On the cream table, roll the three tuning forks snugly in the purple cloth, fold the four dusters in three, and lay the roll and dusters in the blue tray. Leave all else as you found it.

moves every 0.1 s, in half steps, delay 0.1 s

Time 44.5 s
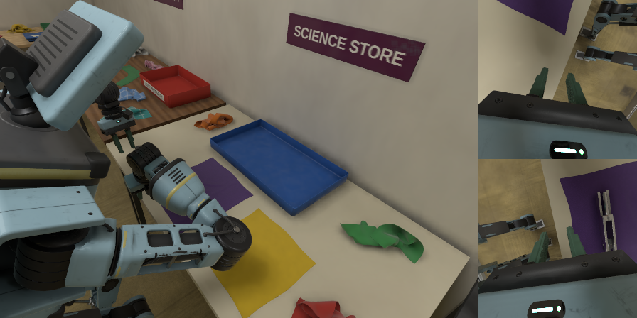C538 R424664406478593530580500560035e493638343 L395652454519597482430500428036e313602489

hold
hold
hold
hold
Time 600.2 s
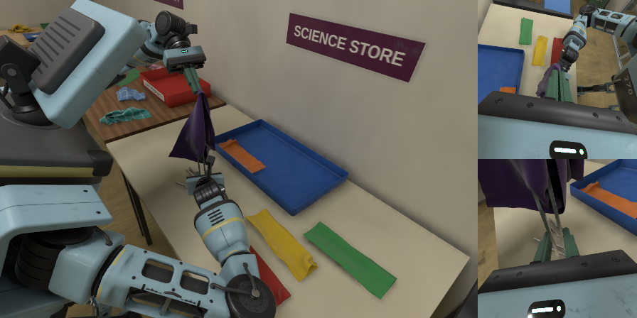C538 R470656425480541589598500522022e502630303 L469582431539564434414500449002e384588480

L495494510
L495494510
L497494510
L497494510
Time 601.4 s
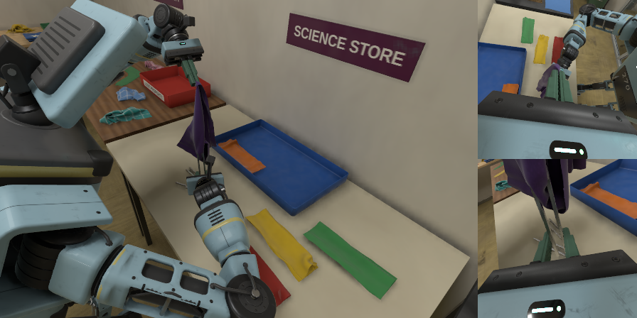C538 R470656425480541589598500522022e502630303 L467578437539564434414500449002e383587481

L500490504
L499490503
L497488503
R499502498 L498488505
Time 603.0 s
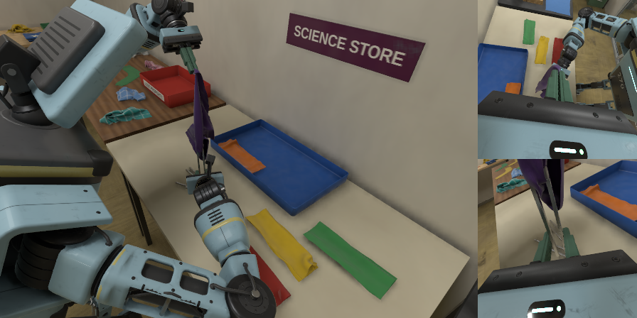C538 R469654425479539590598500522022e502630302 L466570439538565434414500449002e384580479

L500504500
L501500502497500499500
L499496503
hold
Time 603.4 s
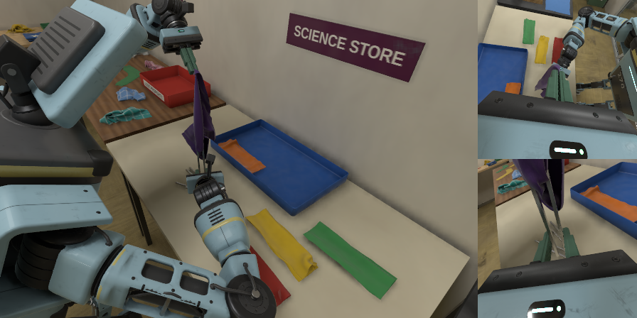C538 R470654425479539590598500522022e502630302 L466571439538565434414499449002e384581479

hold
hold
hold
hold
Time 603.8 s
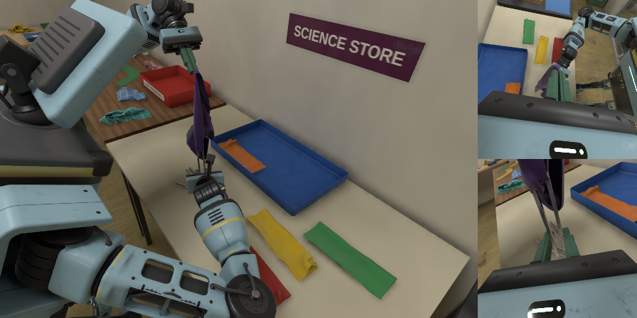C538 R470654425479539590598500522022e502630302 L466571439538565434414499449002e384581479

hold
hold
hold
hold
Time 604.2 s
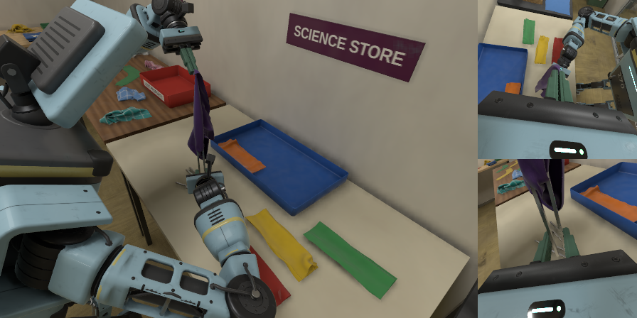C538 R469654425479539590598500522022e502630302 L466571439538565434414499449002e384581479

hold
hold
hold
L499494503499498498500
L499492503
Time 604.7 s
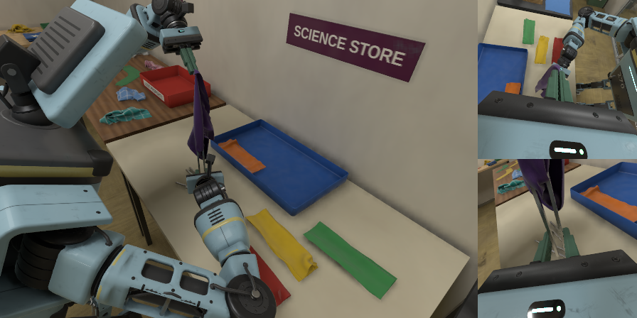C538 R470654425479539590598500522022e502630302 L466571439539565434414500449002e383581479

L499490503
L501490502497500499500
L501488502
L499488503
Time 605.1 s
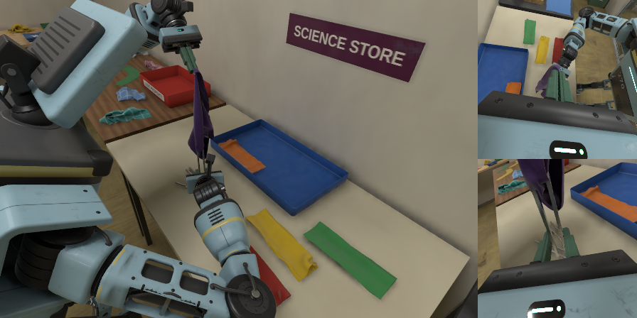C538 R469654426479539590598500522022e502630302 L466570439539565434414500449002e384581479

L499486503
L499484503
L499484503
L499484503
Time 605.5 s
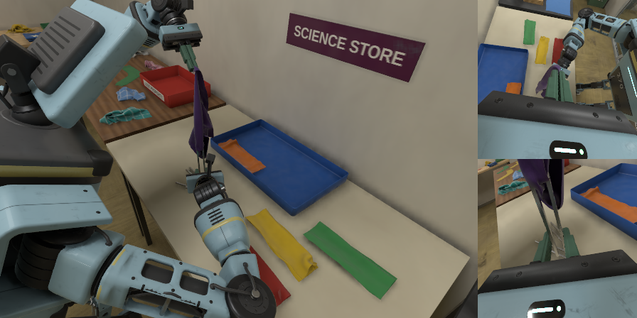C538 R469653426479538590597500522022e502630302 L466569439538565435414500449002e384580478

L499482503
L498480505
L498480505
L499480503
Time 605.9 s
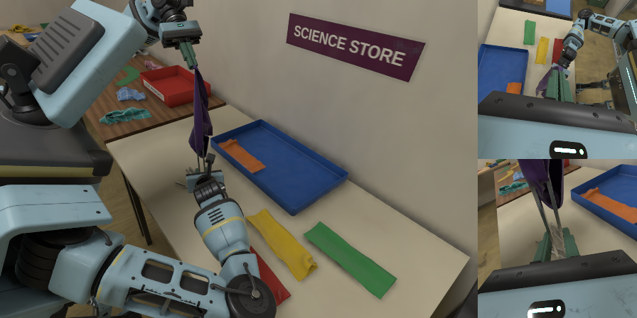C538 R469653426479538590597500522022e502630302 L466567440538565435414499449002e385578477

L499480503
R500500500500500500500 L500500500500500500500
L500502500497500499500
L499500503
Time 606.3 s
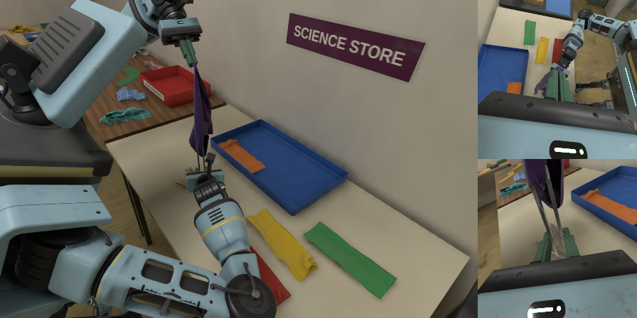C538 R469651426479536591597501522022e502630302 L466567439538566435414500449002e385578477

hold
hold
hold
hold
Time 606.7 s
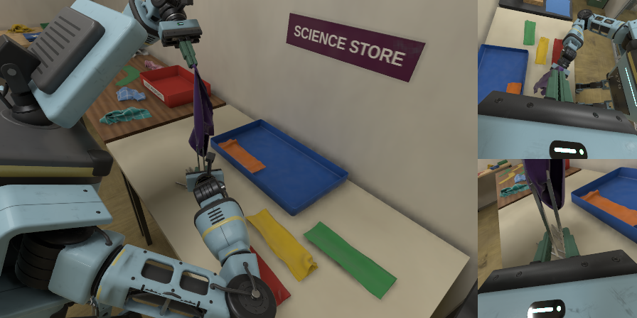C538 R469652426479537591597501522022e502630302 L466567440538565434414499449002e385578477

hold
hold
hold
hold
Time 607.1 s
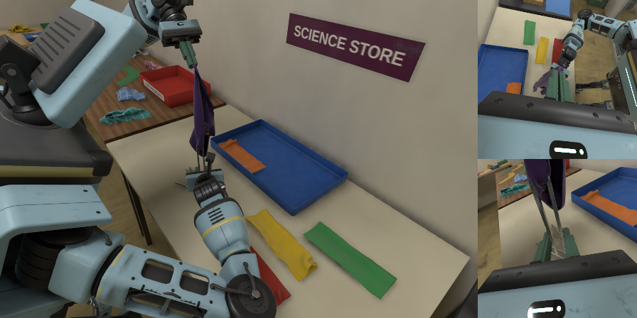C538 R469652426479537591597501522022e502630302 L466567440538565434414499449002e385579477

hold
hold
hold
hold
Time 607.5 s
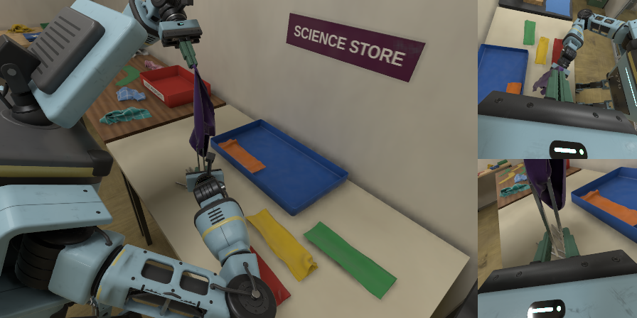C538 R469652426479537591597501522022e502630302 L466567440538565434414499449002e385579477

hold
hold
hold
hold
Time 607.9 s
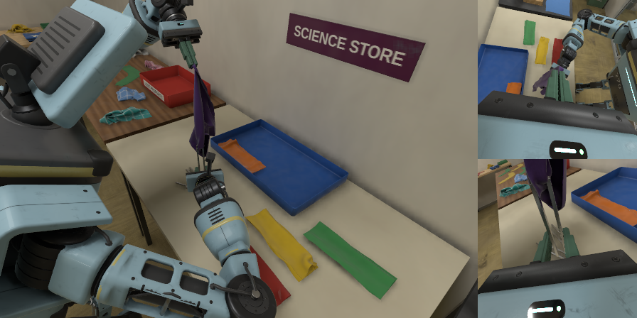C538 R469652426479537591597500522022e502630302 L466567440538565434414499449002e385579477

hold
hold
hold
hold
hold
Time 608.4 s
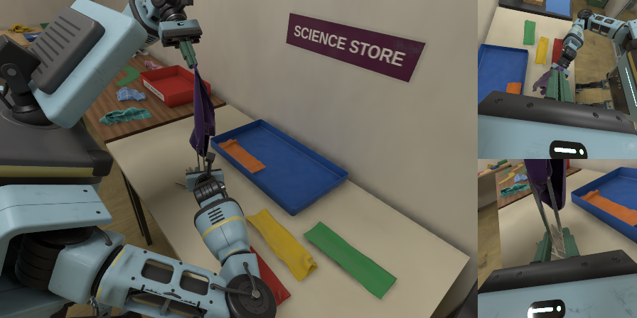C538 R469652426479537591597500522022e502630302 L466567440538565434414499449002e385579477

hold
hold
R500506496495498498500 L495512510499500496500
R501506491490496497500 L492532518
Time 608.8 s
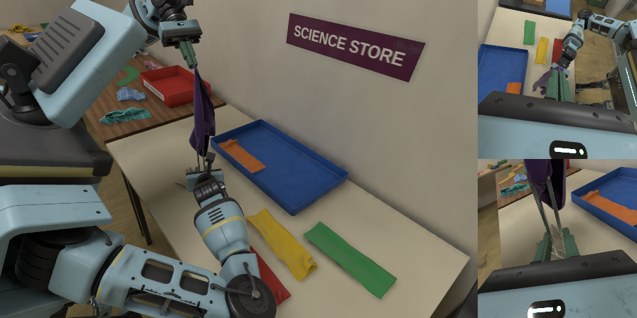C538 R469652426479537590597500523022e502629303 L466568440539565435414500449002e384580478

R502504489486496497500 L487548527497502497500
R501498487485494495500 L485554527497504499500
R499494485483492494500 L483554528
R499492485483492494500 L480550527500502500500
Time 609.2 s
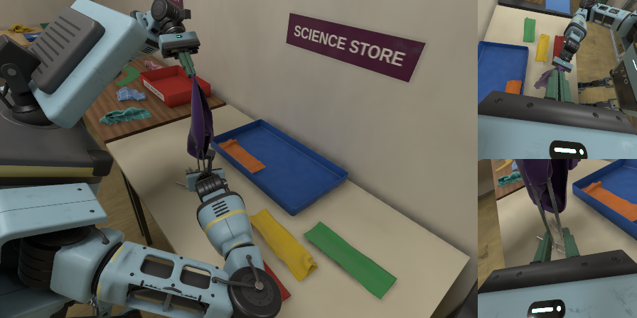C538 R469652423476548584596500527022e504622303 L463579446539563433413501450002e379589483

R499490485482492492500 L474544527e463528521
R499490485479490491500 L470538529501498502500
R499488487477490492500 L467532532503496503500
R499490485475490490500 L465532533503494503500
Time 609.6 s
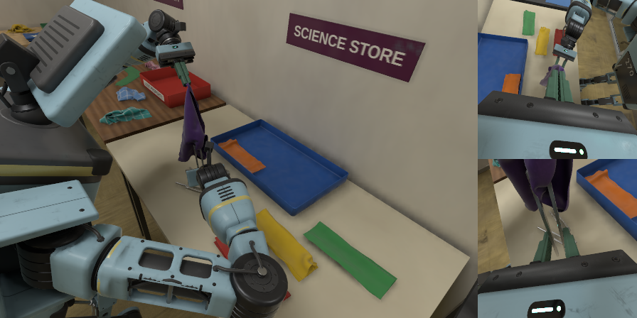C538 R469650420474562574594499534022e506614306 L457587452539564434414500449002e371594487

R501486485472488489500 L463528531503494501500
R501486485472488489500 L462528530501494502500
R499486485472488489500 L463528527501496502500
R499488485474490488500 L466530524503496501500
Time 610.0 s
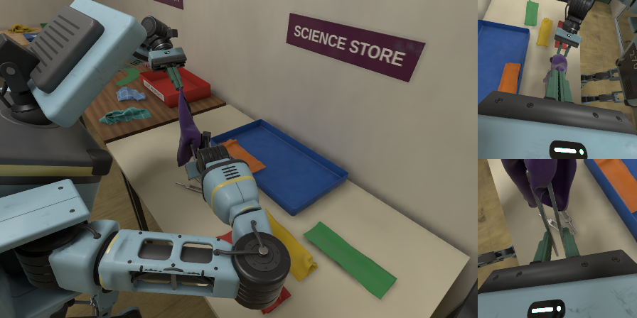C538 R469647416474577558591499542022e508606312 L449593458541565437416500446002e362599490

R499488485476490488500 L469534519503496501500e450514510
R499490485475490486500 L467538515501494502500e454518509
R499490487475490486500 L466542513501494502500e453522507
R499488487475490486500e498462539 L466546511503496501500e448522505
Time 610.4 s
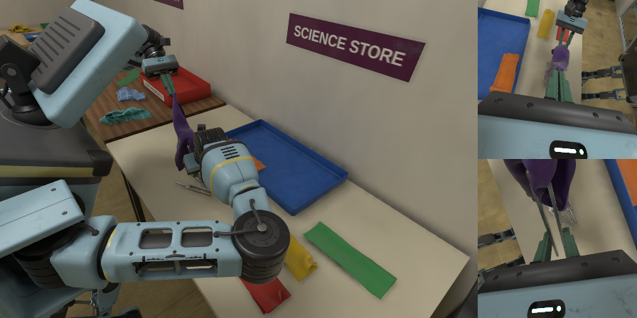C538 R469645413478589540587499549022e508600319 L442601462543567439418500442002e351603492

R499490485475492484500e497462536 L464550507503496503500
R499490485476492483500e494464539 L465552505503496503500
R499492487477492485500 L465550503503496501500
R500492489478492487500 L467550502501496502500
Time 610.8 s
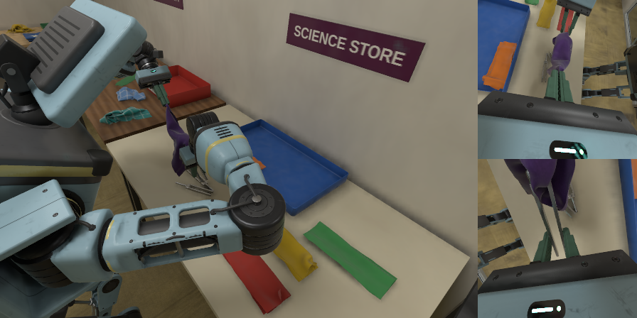C538 R469643410487597522584499555022e506593328 L434612463544569442420501440002e341607493

R499490492480492488500 L470542501501496502500
R499492492483492489500 L474540499501496502500
R499494492486494491500 L478534498
R500496494489496494500 L481526496503498501500
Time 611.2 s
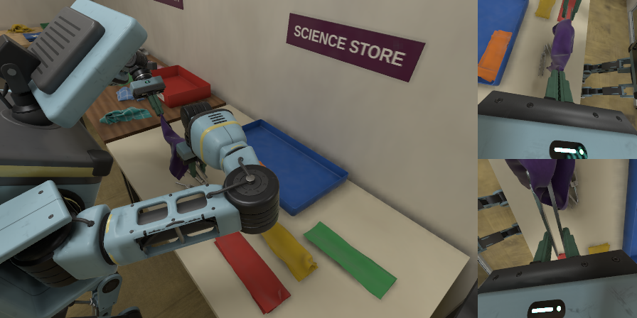C538 R468641408494599509581500559022e505589334 L429621463545569444422500438002e332610492

R499498496494498496500 L491514499
hold
L500500500
hold
R500498500
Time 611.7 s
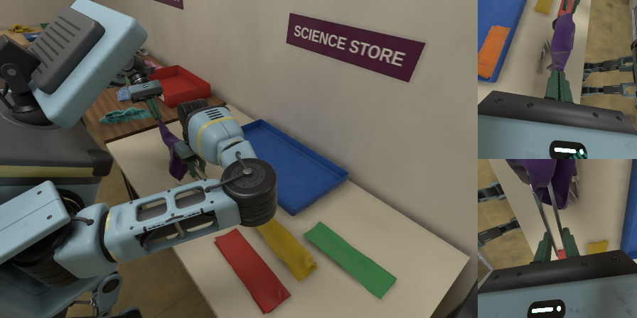C538 R468641408496600506580500560022e504588336 L427623463545570445422501437002e330611492

hold
hold
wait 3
R501500502501508502500 L502500499
R502498506501516502500 L506500500
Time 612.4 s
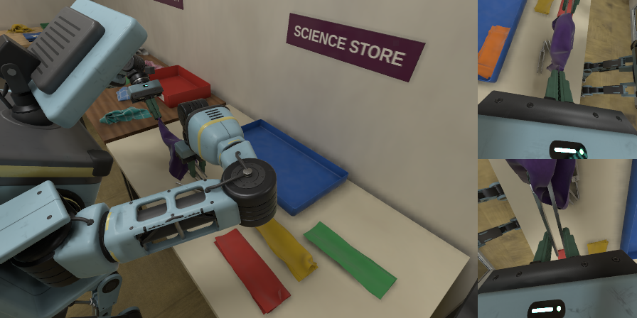C538 R468641408496600506581500558022e504588336 L427623463545570445422501437002e331611492

R502498506502522499500 L508500499
R502498506502524499500 L508502499
R501498508501526502500 L507502497
R501496508501530502500 L509502496
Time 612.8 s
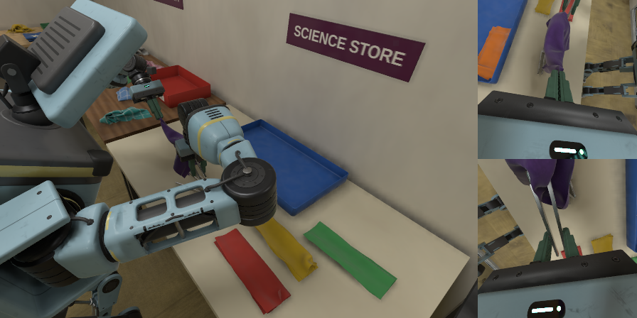C538 R469641409497600507590500543022e504588336 L429623462545570445422501437002e332611492

R501496508500532500500e497486503 L509502496
R503498507502532499500 L509500496
R503498507503532501500 L509502496
R501498508501532502500 L509502495
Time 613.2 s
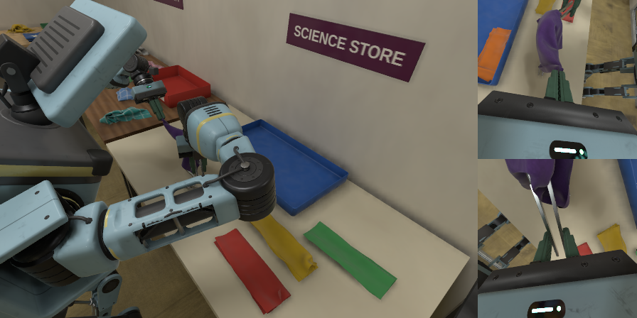C538 R469640411498600509599500517022e503586337 L432623461545570445422500437002e334611492

R501496508500534500500 L509502495501500502500
R500498506502532499500 L507502495
R500498504502530499500 L505502496
R500498504501530502500 L504502494
